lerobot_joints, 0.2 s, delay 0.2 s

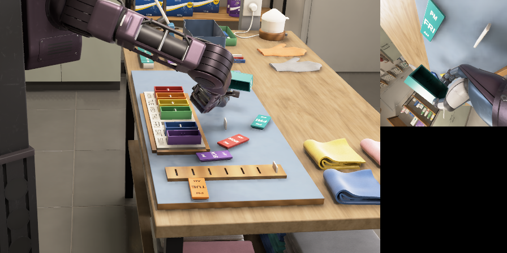R joints 66 48 -111 94 -62 -31 -40, 582 -122 123, 78 49 39, 33 21 -92, 35, tips 13 16 104, 20 63 105, 5 63 105, -9 36 47, -18 35 43. Torso joints 742. Base. Camera -692 -1379 773, 61 68 -41, 76 -65 5
{"j1.pos": 65.8, "j2.pos": 47.6, "j3.pos": -111.2, "j4.pos": 93.7, "j5.pos": -62.1, "j6.pos": -31.2, "j7.pos": -39.9, "grip.pos": 44, "thumb_x.pos": 12.9, "thumb_y.pos": 15.6, "thumb_z.pos": 104.2, "index_x.pos": 20.2, "index_y.pos": 63.5, "index_z.pos": 105.2, "middle_x.pos": 5.5, "middle_y.pos": 63.4, "middle_z.pos": 104.9, "ring_x.pos": -8.7, "ring_y.pos": 36.1, "ring_z.pos": 47.0, "little_x.pos": -18.2, "little_y.pos": 34.7, "little_z.pos": 43.1, "t1.pos": 742.1, "forward.pos": 0.0, "left.pos": 0.0, "turn_left.pos": 0.0}

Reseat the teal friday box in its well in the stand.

{"j1.pos": 76.3, "j2.pos": 43.2, "j3.pos": -119.9, "j4.pos": 104.4, "j5.pos": -18.9, "j6.pos": -46.9, "j7.pos": -65.7, "grip.pos": 25, "thumb_x.pos": 13.7, "thumb_y.pos": 30.2, "thumb_z.pos": 101.1, "index_x.pos": 18.9, "index_y.pos": 56.3, "index_z.pos": 104.1, "middle_x.pos": 5.2, "middle_y.pos": 55.2, "middle_z.pos": 102.8, "ring_x.pos": -9.0, "ring_y.pos": 35.5, "ring_z.pos": 47.3, "little_x.pos": -17.9, "little_y.pos": 34.7, "little_z.pos": 43.2, "t1.pos": 741.1, "forward.pos": 0.0, "left.pos": 0.0, "turn_left.pos": 0.0}
